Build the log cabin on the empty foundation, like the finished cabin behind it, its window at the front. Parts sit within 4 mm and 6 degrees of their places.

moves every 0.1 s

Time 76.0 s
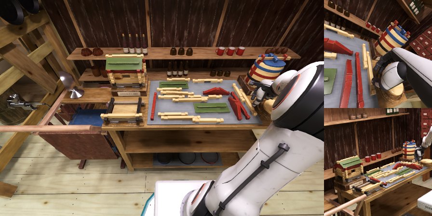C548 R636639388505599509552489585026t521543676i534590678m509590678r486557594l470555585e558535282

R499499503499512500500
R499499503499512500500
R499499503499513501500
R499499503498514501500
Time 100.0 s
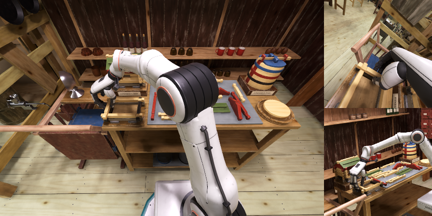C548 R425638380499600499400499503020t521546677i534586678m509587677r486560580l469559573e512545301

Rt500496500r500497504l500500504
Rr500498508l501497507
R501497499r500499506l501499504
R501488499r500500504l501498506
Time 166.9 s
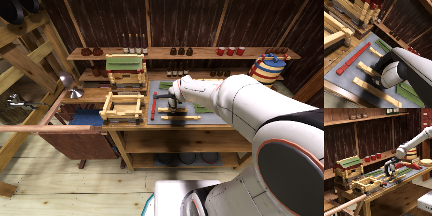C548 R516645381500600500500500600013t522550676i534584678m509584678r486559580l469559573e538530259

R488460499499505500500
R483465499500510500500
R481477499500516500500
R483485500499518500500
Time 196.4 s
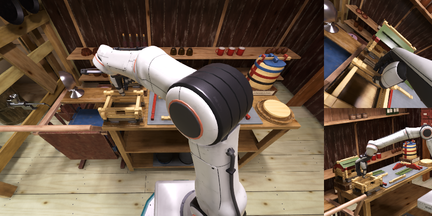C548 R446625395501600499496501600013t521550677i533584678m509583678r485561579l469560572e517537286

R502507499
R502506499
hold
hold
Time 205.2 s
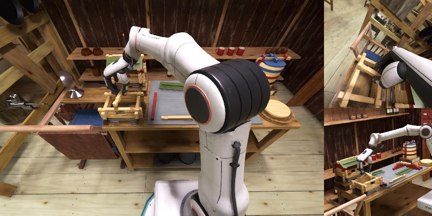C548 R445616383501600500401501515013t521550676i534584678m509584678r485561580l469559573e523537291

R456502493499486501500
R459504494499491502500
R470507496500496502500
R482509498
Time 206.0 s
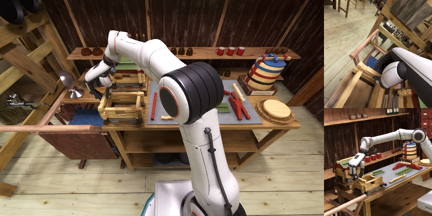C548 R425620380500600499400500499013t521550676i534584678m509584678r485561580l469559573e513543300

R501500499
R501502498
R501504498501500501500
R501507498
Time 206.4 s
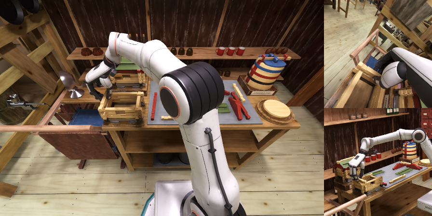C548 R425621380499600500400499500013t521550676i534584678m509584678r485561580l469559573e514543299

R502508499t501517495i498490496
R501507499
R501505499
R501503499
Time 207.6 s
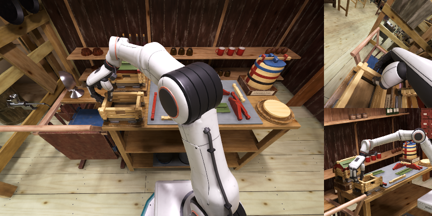C548 R425625380501600500400501500017t521547677i534585678m509586678r485561580l469559573e513544300

Rt500494500i500505500m500505500r500499502l500499502
Rt501495500r501496505l501497504
Rt501497500r500497509l502496506
R501497499t501500500r500499505l501498507
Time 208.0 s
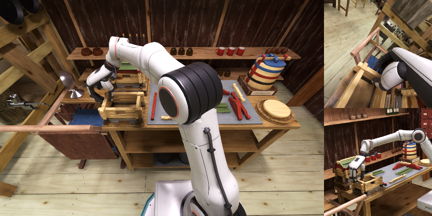C548 R425625380501600500400501500027t521542677i534590678m509590678r486557585l469556577e513544300

R501488499t500501500r500500503
R504478499r500500503l500501504
R518474501500501500500l501500503
R534478503500502500500r500500503
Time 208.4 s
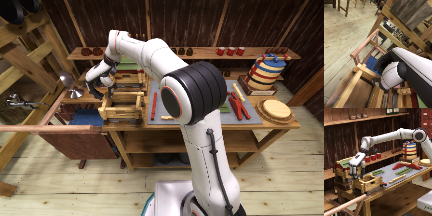C548 R428618380501600500400501500026t521543677i534590678m509591678r486557590l469556583e515542298

R547489505500505500500r500500503l501499502
R553498505500508500500r500500503
R555503506499512500500
R555504506499515499500
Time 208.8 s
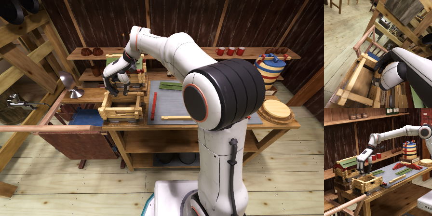C548 R449616383499600500401499512026t521543677i534590678m509591678r486557593l470555585e525537291

R552504506500517499500
R547503505500518499500
R542502504500518499500
R539503505500519499500
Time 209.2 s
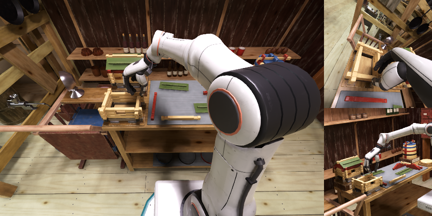C548 R470618385499600500408499538026t521543677i534590678m509591678r486557593l470555585e532533281

R535502504500519499500
R533502504501518498500
R533502504501518498500
R533502505500519499500
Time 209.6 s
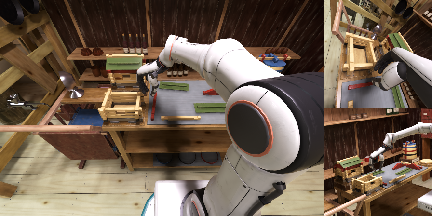C548 R483619387500600500420500560026t521543677i534590678m509591678r486557593l470555585e535531273

R533502505500519499500
R533502505501518499500
R533502505501518499500
R532502505500518499500
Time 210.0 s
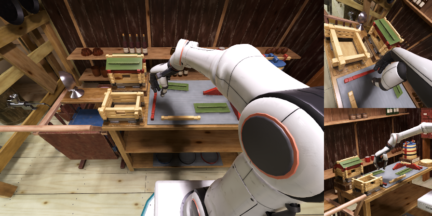C548 R499621390500600500442500582026t521543677i534590678m509591678r486557593l470555585e537530267

R532502506500519499500
R533502506501519499500
R533502506501519499500
R533502506500519499500
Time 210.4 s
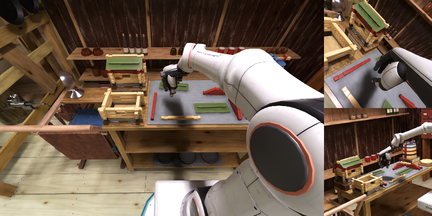C548 R513622392500600500468500595026t521543677i534590678m509591678r486557593l470555585e538530263

R531502507500518498500
R532503507500518498500
R532503507500518499500
R533503507500519499500
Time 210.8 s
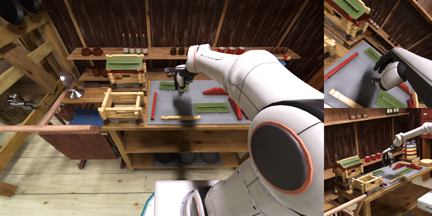C548 R527623395500600499495501600026t521543677i534590678m509591678r486557593l470555585e538530263

R532502508501519498500
R532502508501519498500
R532502508500518499500
R532503508500518499500
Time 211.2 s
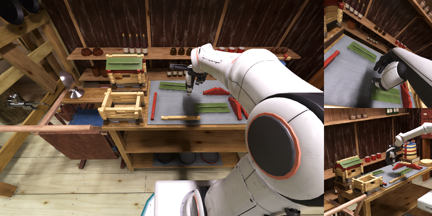C548 R541625398500600500524500597026t521543677i534590678m509591678r486557593l470555585e538530266

R532503509500519499500
R532502509500519498500
R532502509500519498500
R532502509501519499500
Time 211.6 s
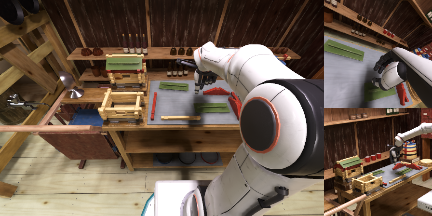C548 R553626401500600499547501588026t521543677i534590678m509591678r486557593l470555585e539531272

R532503509500519499500
R532503509500519499500
R531502510500519499500
R531502510500519499500
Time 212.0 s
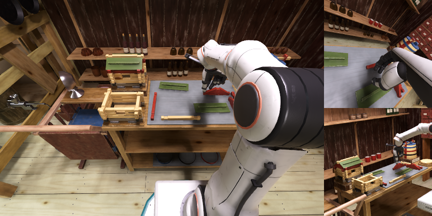C548 R569627406500600500572501569026t521543677i534590678m509591678r486557593l470555585e540533281

R532503510500519498500
R531503510500518498500
R532503510500518499500
R534503511500519499500
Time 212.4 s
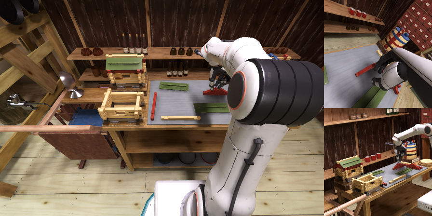C548 R583629410500600499589500546026t521543677i534590678m509591678r486557593l470555585e542536292

R537503512500519499500
R541503513501518499500
R546504515501518499500
R549505516500517499500
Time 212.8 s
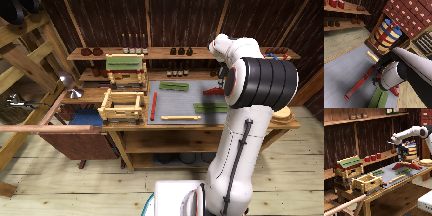C548 R601630416500600500598500520026t521543677i534590678m509591678r486557593l470555585e548543306

R550505516500514499500
R551506516500511499500
R548508515501507499500
R539512513501504499500
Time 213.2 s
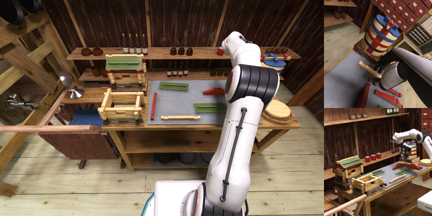C548 R622633423500600499600500502026t521543677i534590678m509591678r486557593l470555585e557556320

R526515509
R514516505
R505509502
hold
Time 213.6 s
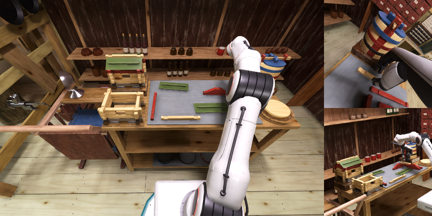C548 R630639425500600499600500501026t521543677i534590678m509591678r486557593l470555585e561562324

hold
hold
hold
hold
R498499500
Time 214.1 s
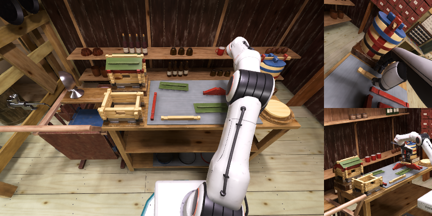C548 R630640425501600500600499501026t521543677i534590678m509591678r486557593l470555585e561562324

hold
hold
hold
R499504498
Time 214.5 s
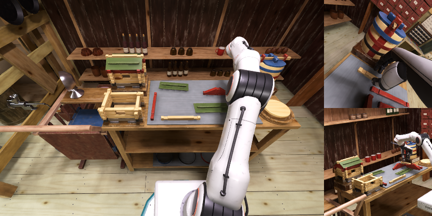C548 R630640426501600500600499501026t521543677i534590678m509591678r486557593l470555585e561562324

R498508498500500501500
R498511498
R499510498
R500508499
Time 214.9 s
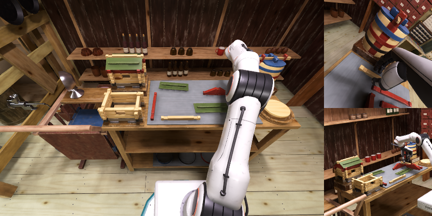C548 R629644425500600499600500501026t521543677i534590678m509591678r486557593l470555585e561562324

R500505499
R498503499
R496500499
R495498499
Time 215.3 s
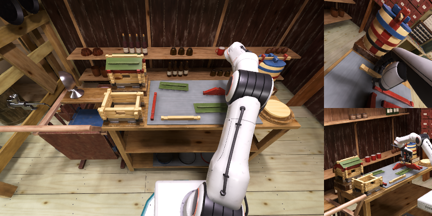C548 R629646425500600500600500501026t521543677i534590678m509591678r486557593l470555585e561563324

R495498499
R497499499
hold
hold
hold
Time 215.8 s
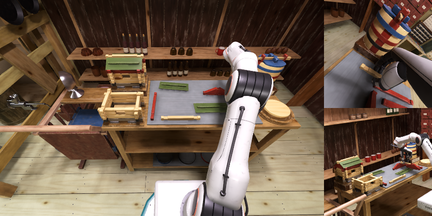C548 R628646425500600500600500501026t521543677i534590678m509591678r486557593l470555585e560562324

hold
hold
R500499499
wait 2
R503499499t500502499i500501500
R506499499t501507498i500498500m500497499r500500499l500501498
R505502499t500502500i500501501m500499500r500500501l500501500
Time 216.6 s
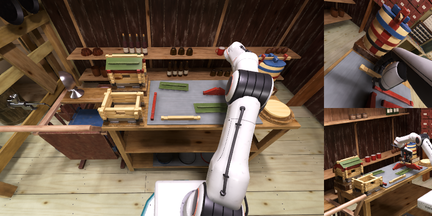C548 R629646425500600500600500501023t522545676i534590678m509590678r486557593l470555585e561563324

R502505499t500506499i499498500m500497499r500500499l500500498
R500507499t501511497i499495498m500495498r500500496l501500496
R500506499t500497501i500498500m500500501r500500501l501500501
Rt499493502r500500502
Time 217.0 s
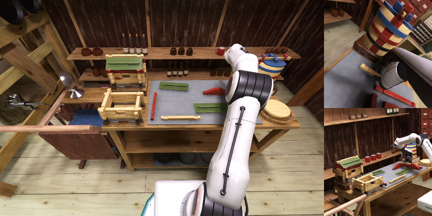C548 R630648425500600500600500501015t522551675i533587677m509587677r486557591l470556582e562563325

Rt499491502i501501501m500502501l500500503
R499499499t500497500
Rt500504500i500497500m500496500
Rt500507500i500495500m500495500
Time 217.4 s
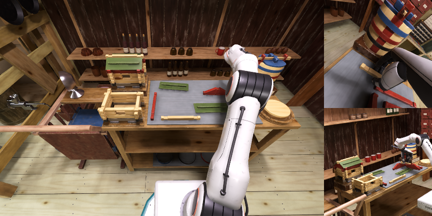C548 R630649425500600500600500501024t521543677i534588678m509589678r486557594l470556585e561563325

Ri500494500m500495500
Rt500505500i500494500m500494500
Rt501505499i499498499m500498499
Rt501512496i499496498m500495497r500500497l500500497
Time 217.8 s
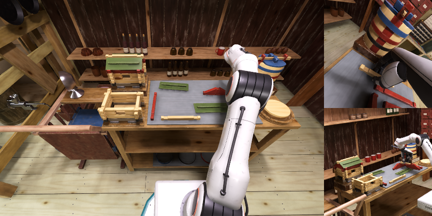C548 R630649425500600500600500501015t521547678i534583679m509584679r486557594l470556585e561563325

Rt502520493i498493497m499493496r500500496l501500496
Rt502519493i498491497m499491496r500500496l501501496
Rt502519494i498490497m499490496r500500496l501501496
Rt502518494r500500496l501501496
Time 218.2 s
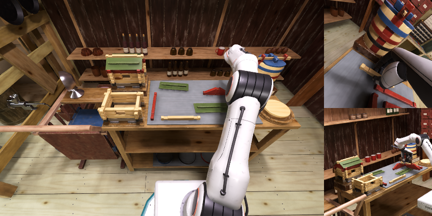C548 R630649425500600500600500501013t521550676i533584678m508584678r486557589l470556580e561563325

Rr500500496
Rr500501496l500501497
hold
Rr499501496l500501497
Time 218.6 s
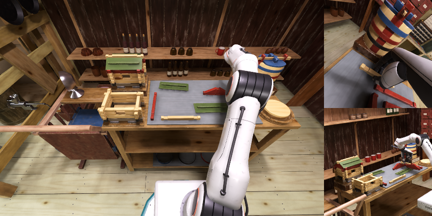C548 R630649425500600500600500501013t521550676i534584678m508584678r486558584l470558576e561563325

hold
R500497499r499501497l500501497
R500488499
R498477498r500502498l500501499
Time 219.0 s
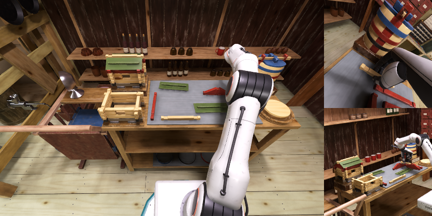C548 R630647425500600500600500501013t521550676i534584678m508584678r486559581l469559573e561563324

R491467496
R480465494
R466470491
R455479487
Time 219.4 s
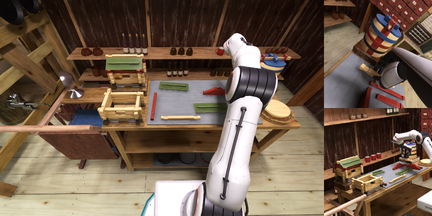C548 R621634423500600500600500501013t521550676i534584678m508584678r486560580l469559572e557556320

R450487486
R449492486
R448494485
R447494485
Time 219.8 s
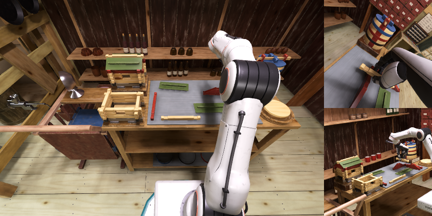C548 R600630417501600501600499501012t521550676i534584678m508584678r486560580l469559572e547547311

R448494486
R448495486
R449495486
R449495485
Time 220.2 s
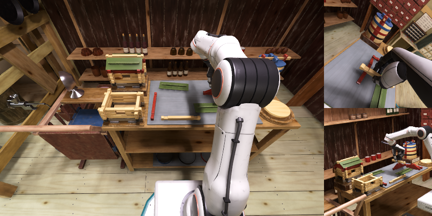C548 R577627412501600501600499501012t521550676i534584678m508584678r486560580l469559572e539542305

R449494485t501518494i498489496r499501499
R448494486
R448495486499499501500
R447495485
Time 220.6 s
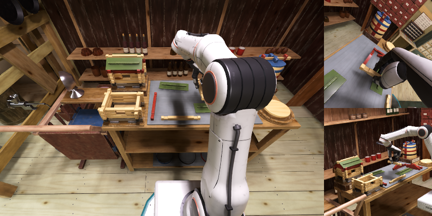C548 R555625406501600501600499502012t521550676i533583678m508584678r485560579l469559572e533540299

R449495485
R449495486
R448494486
R449494486
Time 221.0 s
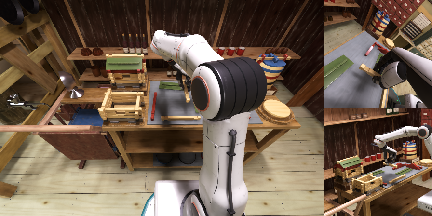C548 R532622400501600500600499502012t521550676i533583678m508584678r485560579l469559572e527539297

R450495486
R448495485
R448494485
R448494486
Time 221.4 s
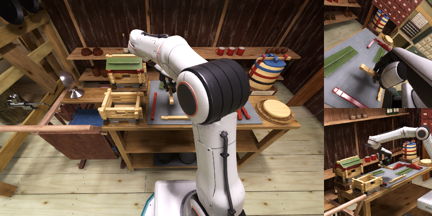C548 R510620394501600500600499502012t521550676i533583678m508584678r485560579l469559572e520540296

R449495486
R448495485
R449495486
R450495486
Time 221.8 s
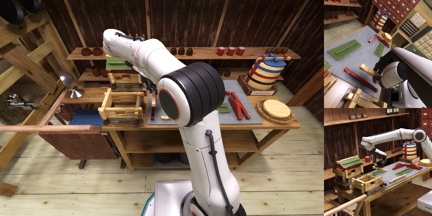C548 R490618389502600500600498502012t521550676i533583678m508584678r485560579l469559572e512543298

R454496487
R458498488
R471504492
R483509495
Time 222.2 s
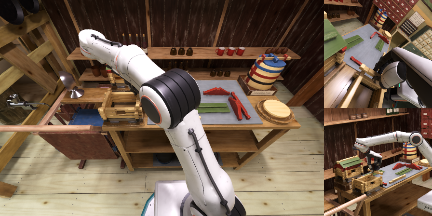C548 R470617384502600500600498502012t521550676i533583678m508584678r485560579l469559572e503548300

R493506497
hold
R501499500
hold
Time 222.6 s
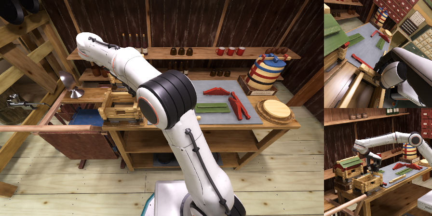C548 R467619383501600500600499502012t521550676i533583678m508584678r485560579l469559572e502549300

hold
hold
R502499499
hold
hold
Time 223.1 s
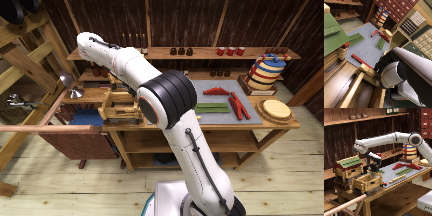C548 R468619383501600500600499502012t521550676i533583678m508584678r485560579l469559572e502549300

hold
R502502498
R502505498501501500500
R501507499
R501508499
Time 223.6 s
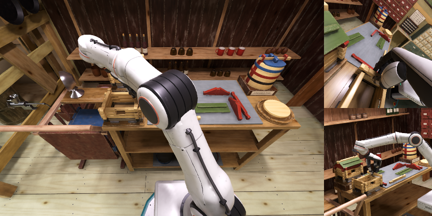C548 R468622383501600501600499501012t521550676i533583678m508584678r485560579l469559572e502548300

R501508499
R501506499
hold
hold
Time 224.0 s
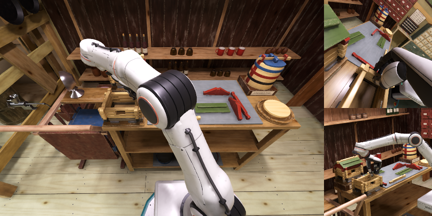C548 R468625383501600501600499501012t521550676i533583678m508584678r485560579l469559572e502549301

hold
R501500499500501500500t501514496i499493498m500493497
Rt500505499i500498499m500498499
Rt500499500i500501500m500501500
